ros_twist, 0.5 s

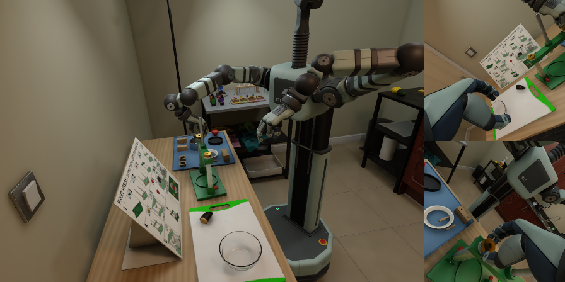R 528 -136 1055, -1 -2 -100, -93 37 1, 23, tips 12 21 104, 20 57 105, 5 55 106, -9 36 47. L 467 235 1161, 7 -11 -99, -98 18 -9, 40, tips 13 -13 104, 19 -65 105, 5 -66 105, -9 -34 55. Base. Camera 999 756 1529, -46 -77 -45, -84 54 -7

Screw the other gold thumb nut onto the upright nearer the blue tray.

right_twist: {linear: {x: 0.006, y: 0.001, z: 0.000}, angular: {x: 0.00, y: 0.00, z: -1.13}}
right_gripper: {position: 0.008}
right_thumb: {thumb_x: 0.000, thumb_y: 0.000, thumb_z: 0.000}
right_index: {index_x: 0.000, index_y: 0.000, index_z: 0.000}
right_middle: {middle_x: 0.000, middle_y: 0.000, middle_z: 0.000}
right_ring: {ring_x: 0.000, ring_y: 0.000, ring_z: 0.000}
left_twist: {linear: {x: 0.000, y: -0.001, z: 0.000}, angular: {x: 0.00, y: 0.00, z: 0.00}}
left_gripper: {position: 0.040}
left_thumb: {thumb_x: 0.000, thumb_y: 0.000, thumb_z: 0.000}
left_index: {index_x: 0.000, index_y: 0.000, index_z: 0.000}
left_middle: {middle_x: 0.000, middle_y: 0.000, middle_z: 0.000}
left_ring: {ring_x: 0.000, ring_y: 0.000, ring_z: 0.000}
cmd_vel: {linear: {x: 0.000, y: 0.000}, angular: {z: 0.000}}
